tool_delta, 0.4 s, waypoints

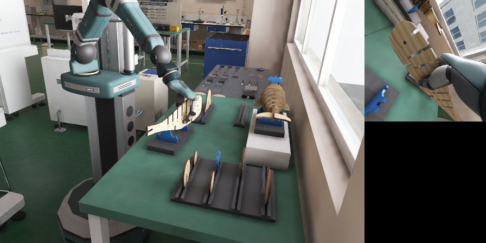R 18 397 938, -11 96 -24, 92 0 -39, 1, tips 15 38 125, 21 56 126, 4 54 125. Base. Camera 541, 1 40 92, 100 -3 0

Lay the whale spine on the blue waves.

R595415487497496483499t499510497i501495498m500496498 B500500500
